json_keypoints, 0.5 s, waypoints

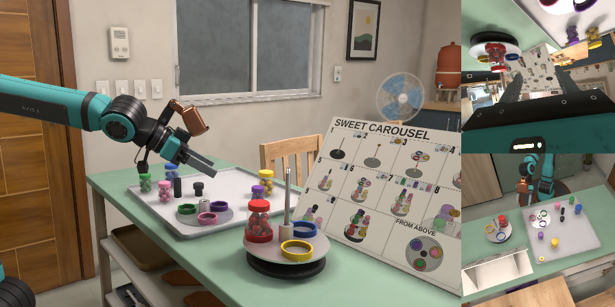R 581 -196 165, 82 -18 -54, 21 98 -1, 66. Camera 328 -1010 400, 34 91 -23, 94 -35 0
{"arm": {"points": [482.7, -174.8, 230.1, 572.5, -238.2, 165.5, 590.2, -154.3, 164.7]}}

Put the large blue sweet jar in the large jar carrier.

{"arm": {"points": [467.1, 25.1, 236.9, 566.0, -18.7, 169.6, 566.7, 67.0, 169.4]}}
